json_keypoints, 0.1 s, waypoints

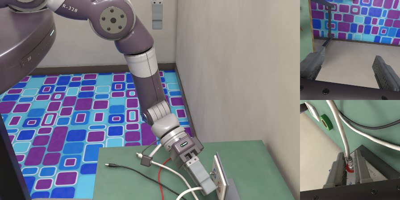R 565 -250 860, 55 -67 -50, -6 56 -83, 19. L 447 173 1119, 0 0 -100, 0 100 0, 94. Base. Camera 450 -711 1410, -3 83 -55, 100 2 -1
{"right": {"points": [499.5, -169.7, 919.4, 566.6, -261.1, 875.7, 564.2, -239.5, 843.8]}, "left": {"points": [447.1, 172.5, 1238.7, 446.9, 229.5, 1118.7, 447.0, 115.5, 1118.7]}, "base": [0.0, 0.0, 0.000]}

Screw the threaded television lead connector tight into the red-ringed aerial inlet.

{"right": {"points": [496.7, -161.8, 904.9, 564.2, -259.0, 877.4, 562.8, -242.5, 842.6]}, "left": {"points": [447.0, 171.4, 1238.9, 446.9, 228.4, 1118.9, 446.9, 114.4, 1118.9]}, "base": [0.0, -0.1, 0.000]}
